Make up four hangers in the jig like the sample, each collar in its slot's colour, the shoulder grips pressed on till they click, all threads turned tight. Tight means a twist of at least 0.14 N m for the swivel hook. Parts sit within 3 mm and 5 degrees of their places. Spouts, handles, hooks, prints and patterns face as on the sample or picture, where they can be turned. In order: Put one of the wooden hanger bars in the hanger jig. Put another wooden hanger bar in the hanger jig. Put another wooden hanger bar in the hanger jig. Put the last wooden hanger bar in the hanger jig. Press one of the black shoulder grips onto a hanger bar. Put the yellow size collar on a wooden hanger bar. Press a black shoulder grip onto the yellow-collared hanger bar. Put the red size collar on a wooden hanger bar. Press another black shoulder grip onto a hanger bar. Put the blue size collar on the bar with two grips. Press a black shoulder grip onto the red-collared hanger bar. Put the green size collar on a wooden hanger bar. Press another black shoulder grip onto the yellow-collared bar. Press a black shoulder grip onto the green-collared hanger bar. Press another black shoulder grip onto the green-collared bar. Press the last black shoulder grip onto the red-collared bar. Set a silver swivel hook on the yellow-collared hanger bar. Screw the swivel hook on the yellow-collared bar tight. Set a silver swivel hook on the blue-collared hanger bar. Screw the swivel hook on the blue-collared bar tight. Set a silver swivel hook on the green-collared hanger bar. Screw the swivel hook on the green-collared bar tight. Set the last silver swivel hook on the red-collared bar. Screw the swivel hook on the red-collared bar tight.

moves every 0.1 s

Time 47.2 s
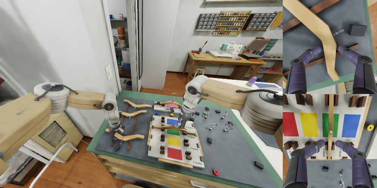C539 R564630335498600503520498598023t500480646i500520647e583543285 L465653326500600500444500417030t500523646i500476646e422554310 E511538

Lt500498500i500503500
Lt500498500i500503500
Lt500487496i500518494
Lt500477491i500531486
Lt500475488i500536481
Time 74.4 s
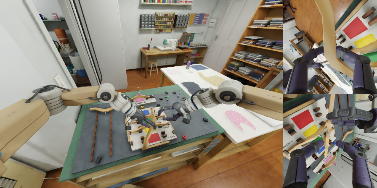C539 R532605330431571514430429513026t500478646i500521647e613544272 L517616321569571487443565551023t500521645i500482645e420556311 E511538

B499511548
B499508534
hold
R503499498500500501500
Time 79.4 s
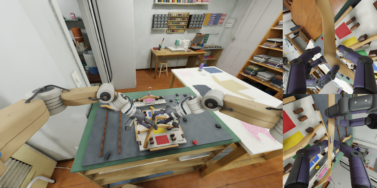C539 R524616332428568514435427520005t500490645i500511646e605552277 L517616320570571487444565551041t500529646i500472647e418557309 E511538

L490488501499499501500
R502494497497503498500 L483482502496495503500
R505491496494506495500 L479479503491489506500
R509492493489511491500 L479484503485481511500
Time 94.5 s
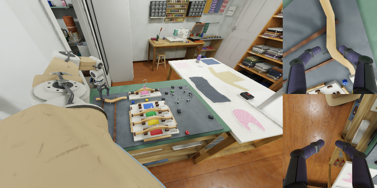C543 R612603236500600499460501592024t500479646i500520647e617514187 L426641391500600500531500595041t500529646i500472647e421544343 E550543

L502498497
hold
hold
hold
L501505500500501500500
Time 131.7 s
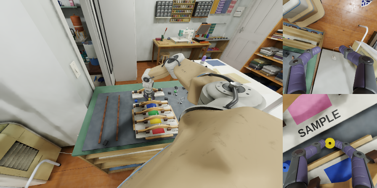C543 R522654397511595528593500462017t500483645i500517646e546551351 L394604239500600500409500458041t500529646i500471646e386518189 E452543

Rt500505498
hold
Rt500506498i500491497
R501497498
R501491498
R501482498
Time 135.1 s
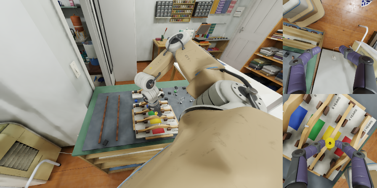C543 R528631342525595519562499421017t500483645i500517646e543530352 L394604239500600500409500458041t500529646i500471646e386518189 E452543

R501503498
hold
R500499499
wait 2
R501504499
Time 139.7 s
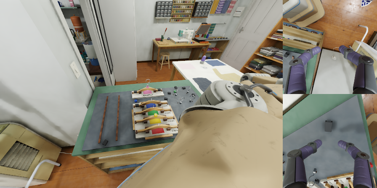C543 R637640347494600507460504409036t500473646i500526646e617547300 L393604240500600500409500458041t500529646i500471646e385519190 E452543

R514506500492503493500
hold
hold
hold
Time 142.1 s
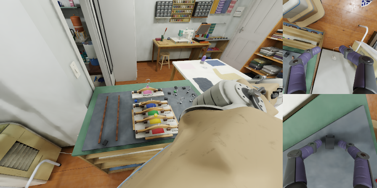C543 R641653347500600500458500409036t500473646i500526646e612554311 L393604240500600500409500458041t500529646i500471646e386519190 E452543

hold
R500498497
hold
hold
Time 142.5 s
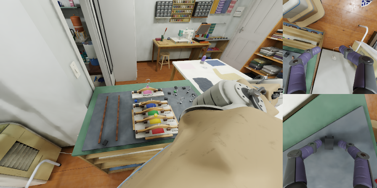C543 R641653347500600500458500409036t500473646i500526646e612554310 L393604240500600500409500458041t500529646i500471646e386519190 E452543

R500499499t500505500i500494500
R500500499t500511500i500488500
Rt500511500i500488500
Rt500503499i500494498
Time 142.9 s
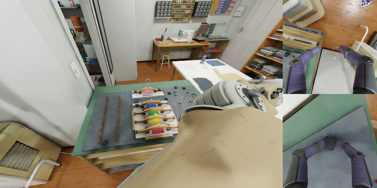C543 R641654347500600500458500409018t500483646i500517647e612555311 L393604240500600500409500458041t500529646i500471646e386519190 E452543

Rt500513495i500479491
Rt500525487i500464478
Rt500532482i500457471
hold
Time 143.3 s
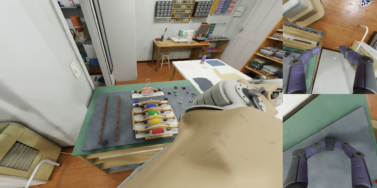C543 R641654347500600500458500409014t500484645i500515645e612555311 L393604240500600500409500458041t500529646i500471646e386519190 E452543

Rt500531482i500457471
hold
R500497498
R499490498
R495483498500499500500
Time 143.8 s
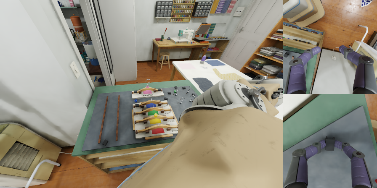C543 R641653347500600500458500409014t500485645i500515645e612554310 L393604240500600500409500458041t500529646i500471646e386519190 E452543

R476477498500496501500e512487481
R457473498500492501500e513486473
R443473498500489500500e510489474
R438479498500488500500e505489486
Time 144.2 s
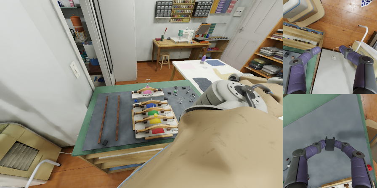C543 R626643347500600500467500405014t500485645i500515645e617548300 L393604240500600500409500458041t500529646i500471646e385519190 E452543

R435485498500487500500e501490501
R433488499500487501500e498485512
R431490498500487501500e495489519
R432492497499487501500e491493527
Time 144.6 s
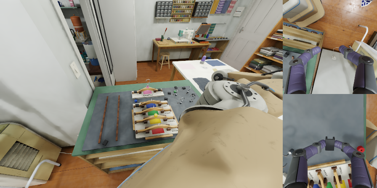C543 R599638347502600500485501401014t500485645i500515645e617543303 L394604240500600499409500458041t500529646i500471646e386519190 E452543

R432493497499486502500e486491536
R432495497499486502500e480494542
R434498496499487501500e475501544
R439500498500488501500
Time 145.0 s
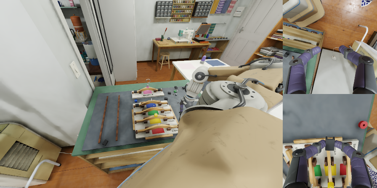C543 R572636346501600500505500400014t500485645i500515645e609541319 L394604240500600500409500458041t500529646i500471646e386518190 E452543

R454503498500492501500
R470504498500496501500
R486503497
R496501498
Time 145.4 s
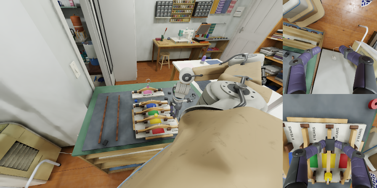C543 R558638345500600500513500401014t500485645i500515645e601541329 L394604240500600500409500458041t500529646i500471646e386518189 E452543

hold
hold
R500498499
hold
R500498499500499500500
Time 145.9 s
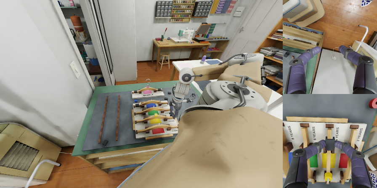C543 R558638346500600500512500401014t500485645i500515645e601541330 L394604240500600500409500458041t500529646i500471646e386518190 E452543

hold
R500498499500500500500
hold
R500498499
hold
R501501499
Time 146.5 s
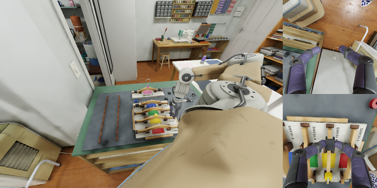C543 R558638346500600500513500401014t500485645i500515645e601541330 L394604240500600500409500458041t500529646i500471646e386518190 E452543

R502506500
R502511500501499500500
R502516499
R501516499
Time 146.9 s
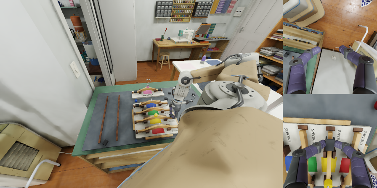C543 R558644346500600500514500401014t500485645i500515645e600542331 L394604240500600500409500458041t500529646i500471646e386518190 E452543

R501511499
R500505498
hold
R500499498
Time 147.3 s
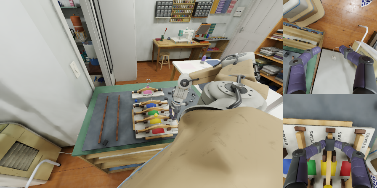C543 R558647346500600500514500401014t500485645i500515645e598542332 L394604240500600500409500458041t500529646i500471646e386518190 E452543

hold
hold
R500502499
R500505499
R500507499
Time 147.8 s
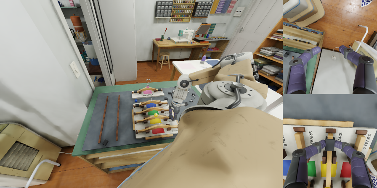C543 R558648346500600500514500401014t500485644i500515645e598542333 L394604240500600500409500458041t500529646i500471646e386518190 E452543

R500508499
R501510498
R500511498
hold
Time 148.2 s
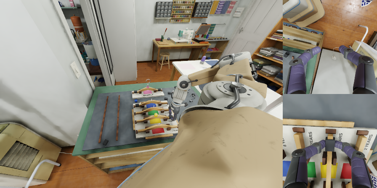C543 R558649347500600501514501401013t500485644i500515644e597543335 L394604240500600500409500458041t500529646i500471646e386519191 E452543

hold
R501510499
hold
R501509498t500523489i500465481
R501506498t500508497i500487496
R501502498t500499500i500500501
R501499499t500497500i500502500
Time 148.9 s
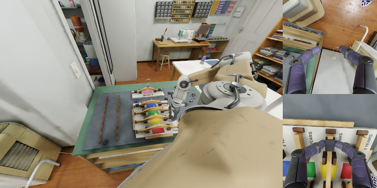C543 R558649347500600501514501401016t500484644i500516644e597542334 L394604240500600500409500458041t500529646i500471646e386519190 E452543

R501496499t500496500i500504500
R500495499t500492501i500508501
R500496498t500492502i500509502
Rt500495502i500506502
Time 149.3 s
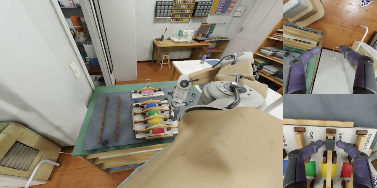C543 R558648346500600500514500401031t500476645i500524646e598542333 L394604240500600500409500458041t500529646i500471646e386518190 E452543

Ri500502501
hold
hold
R500493499t500498500i500502500
R502485497500501499500
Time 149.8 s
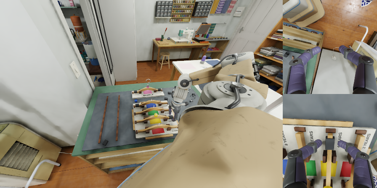C543 R558646346500600500514500401037t500473646i500527647e598542333 L394604240500600500409500458041t500529646i500471646e386518189 E452543

R510477487498508496500
R521475476497515492500
R530482465497521487500
R534493460497524485500
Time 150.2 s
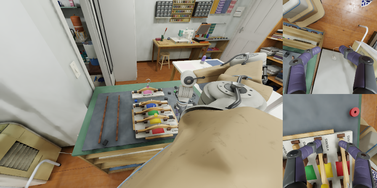C543 R568639336512599496491497400039t500472646i500528647e602541329 L394604240500600500409500458041t500529646i500471646e386518190 E452543

R534502458498525484500
R532508460499523485500
R523510471499515489500
R515509481500509494500
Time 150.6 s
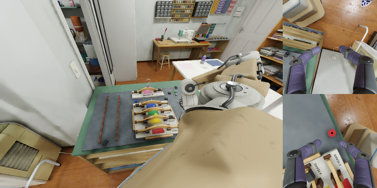C543 R579642322528595489464499407039t500472646i500528647e600541330 L394604240500600500409500458041t500529646i500471646e386518190 E452543

R507505491500504497500
hold
hold
hold
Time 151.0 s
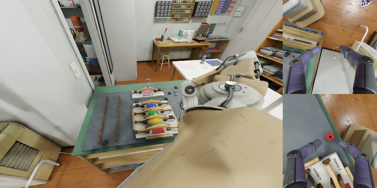C543 R581643321529595488462500408039t500472646i500528647e600541331 L394604240500600500409500458041t500529646i500471646e386518190 E452543

R500505497
R502511496
R504518496
R505521496500499501500
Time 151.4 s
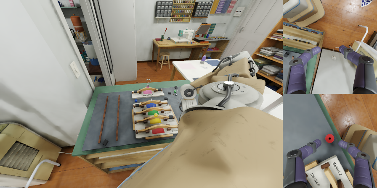C543 R582649320529595488462500407039t500472646i500528647e598542333 L394604240500600500409500458041t500529646i500471646e386518190 E452543

R506518496
R504511497
R502504498
hold
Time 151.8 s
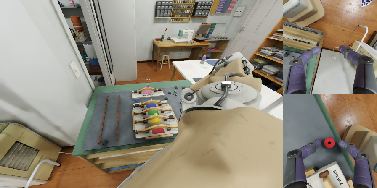C543 R583654319529595488463500407039t500472646i500528647e595544335 L394604240500600500409500458041t500529646i500471646e386518190 E452543

hold
R500499499t500505500i500494500
R500500499t500512500i500488500
Rt500512500i500488500
Rt500501500i500497500
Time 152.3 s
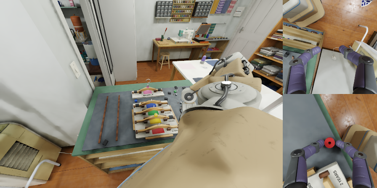C543 R583654319528595488463499407022t500482646i500521647e596544335 L394604240500600500409500458041t500529646i500471646e386518190 E452543

Rt500502498i500492496
Rt500502498
Rt500505499i500491497
Rt500505499i500493499
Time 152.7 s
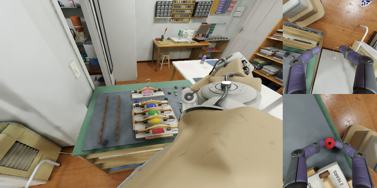C543 R583654320528595488463500407019t500482645i500517645e595544335 L394604240500600500409500458041t500529646i500471646e386518190 E452543

Rt500506498i500492498
Rt500506498i500491497
hold
Rt500506498
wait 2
R500499498
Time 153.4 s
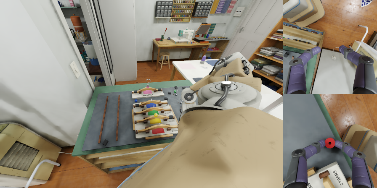C543 R583654319528595488463500407018t500483645i500517646e595544335 L394604240500600500409500458041t500529646i500471646e386518190 E452543

R501499498
hold
hold
hold
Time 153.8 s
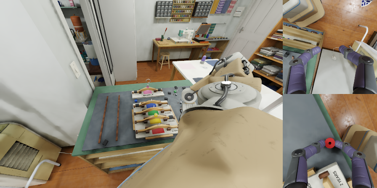C543 R583654319528595488463500407018t500483645i500517646e596544335 L394604240500600500409500458041t500529646i500471646e386518190 E452543

R500493499
R499486499503500503500
R497480500510501514500e536473463
R493476502517501524500e553460432
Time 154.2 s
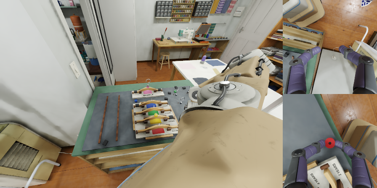C543 R582649319517598496462503408018t500483645i500517646e603539327 L394604239500600499409500458041t500529646i500471646e386518189 E452543

R484471511518500530500t500507498i500490497e549461417
R471468519515499534500t500509497i500487496e534475422
R460469523506497531500t500510496i500485494
R453470522497496526500t500512495i500482493
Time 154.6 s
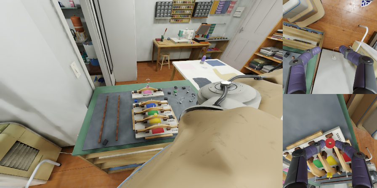C543 R568637328475596510463500407017t500483645i500517646e616527302 L393604240500600500409500458041t500529646i500471646e386519191 E452543

R447472517488495518500t500513495i500480492
R445474510483494510500t500514494i500478491
R444475500482494500500e477514551
R445476492482494491500t500515494e466523560
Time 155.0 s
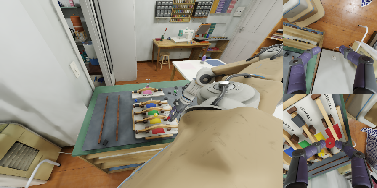C543 R545626330466593486471475408016t500483645i500516646e611529315 L394604240500600499409500458041t500529646i500471646e386518190 E452543

R450479486488496480500e448531569
R456483483493497472500
R469489487499498476500e425526558 Le500500500
R484494494503499483500e443504535 Le500501501
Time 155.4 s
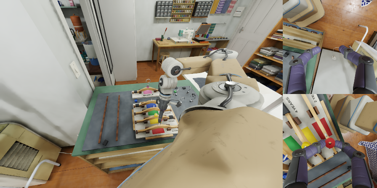C543 R531621324497597476466477409016t500484645i500516646e586541342 L394604239500600500409500458041t500529646i500471646e387518189 E452543

R496497499505500488500e461490521
R499498498504500490500t500513495i500480492e466490514
R496499497503499491500t500508497i500487495
R494499498503499490500t500505498i500491497e462490513
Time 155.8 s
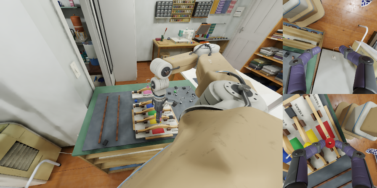C543 R530621325512598482464487408017t500483645i500517646e571538349 L394604240500600500409500458041t500529646i500471646e386519190 E452543

R495499498503500490500t500506498e462489510
R496498498503500490500e464490508
R497500497504500490500e461490506
R499502497504500491500
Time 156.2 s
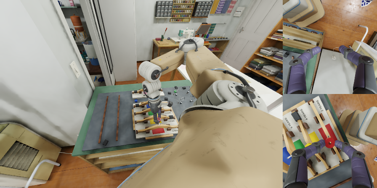C543 R529621324526596487463498407017t500483645i500517646e556534352 L394604239500600499409500458041t500529646i500471646e386519190 E452543

R500499498503500495500
R501499498
hold
hold
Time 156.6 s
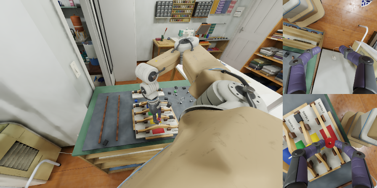C543 R529621324529595489463500407017t500483645i500517646e551533352 L394604239500600500409500458041t500529646i500471646e386519189 E452543

R501503499e497497500
R502508499501500499500e493498501
R504513499e491499500
R505516498e491502499
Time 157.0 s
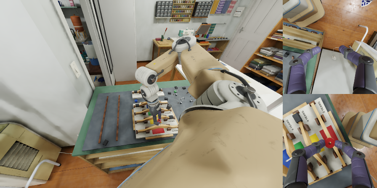C543 R530626324530595489463501407017t500483645i500517646e549533352 L394604240500600500409500458041t500529646i500471646e386518190 E452543

R505515498e495503500
R504512498e496504500
R502508498e496503500
R501505498
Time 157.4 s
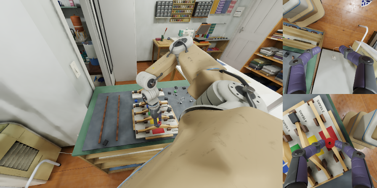C543 R531631324530595489463501407017t500483645i500517646e548534352 L394604239500600500409500458041t500529646i500471646e386518189 E452543

R500502499
R500500499
hold
hold
R501504499
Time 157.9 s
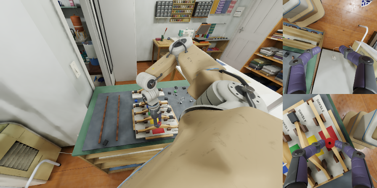C543 R531632324530595489463501407017t500483645i500517646e548534352 L394604239500600500409500458041t500529646i500471646e386518189 E452543

R501509499
R501510499
R500507499
R500504498
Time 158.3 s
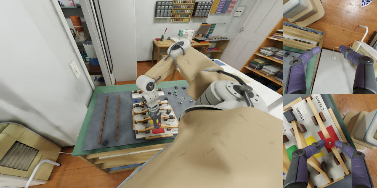C543 R531636324530595489463501407017t500483645i500517646e547537352 L394604239500600500409500458041t500529646i500471646e386518189 E452543

hold
Rt500508497
Rt500509497i500488496
Rt500508497i500490496
Rt500502499i500497499
Rt500499500i500501500
Rt500496500i500503500
Rt500495500i500505500
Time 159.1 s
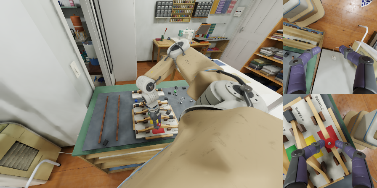C543 R531636324530595489463501407021t500481645i500519646e546537352 L394604240500600500409500458041t500529646i500471646e386519190 E452543

R501499499t500493500i500507500
Rt500496500i500505500
Rt500498501
hold
hold
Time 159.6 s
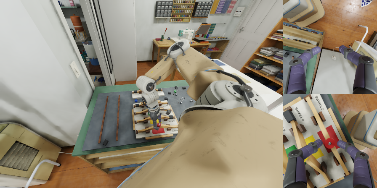C543 R531636324530595489463501407033t500475646i500525646e546537352 L394604239500600500409500458041t500529646i500471646e386518189 E452543

R498492500t500498500i500502500
R494485500500499500500
R482478498499494502500
R467476494498487504500
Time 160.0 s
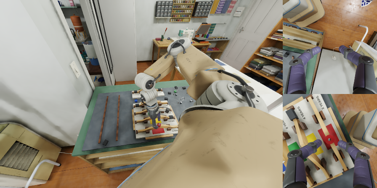C543 R527631324529595490465500406037t500473646i500526646e545534352 L394604239500600500409500458041t500529646i500471646e386518189 E452543

R453483489496478506500
R444492486494471508500
R442500483494468509500e452497488
R441504482495466509500e451497486
